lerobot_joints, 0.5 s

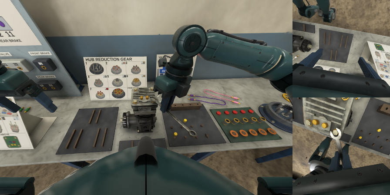R joints 93 34 -77 118 109 -95 -127, 326 -69 1048, -16 13 -98, 55 -81 -20, 10. L joints 94 86 -68 128 107 -110 44, 301 356 1079, 0 0 -100, 0 100 0, 110. Torso joints 393. Base. Head 0 46. Camera 110 0 1322, 70 0 -72, 0 -100 0
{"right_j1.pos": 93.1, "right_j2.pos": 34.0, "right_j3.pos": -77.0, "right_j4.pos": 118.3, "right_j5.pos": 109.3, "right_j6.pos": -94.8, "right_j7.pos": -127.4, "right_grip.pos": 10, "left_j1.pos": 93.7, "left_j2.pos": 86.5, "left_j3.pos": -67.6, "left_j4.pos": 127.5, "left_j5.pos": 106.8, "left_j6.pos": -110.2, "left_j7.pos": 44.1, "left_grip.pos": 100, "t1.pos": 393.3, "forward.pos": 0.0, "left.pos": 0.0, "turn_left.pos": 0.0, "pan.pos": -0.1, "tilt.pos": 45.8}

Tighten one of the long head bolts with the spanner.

{"right_j1.pos": 94.6, "right_j2.pos": 32.3, "right_j3.pos": -78.2, "right_j4.pos": 120.4, "right_j5.pos": 106.7, "right_j6.pos": -95.5, "right_j7.pos": -124.1, "right_grip.pos": 0, "left_j1.pos": 93.7, "left_j2.pos": 86.7, "left_j3.pos": -67.6, "left_j4.pos": 127.6, "left_j5.pos": 106.8, "left_j6.pos": -110.1, "left_j7.pos": 44.0, "left_grip.pos": 100, "t1.pos": 393.3, "forward.pos": 0.0, "left.pos": 0.0, "turn_left.pos": 0.0, "pan.pos": -0.2, "tilt.pos": 45.7}
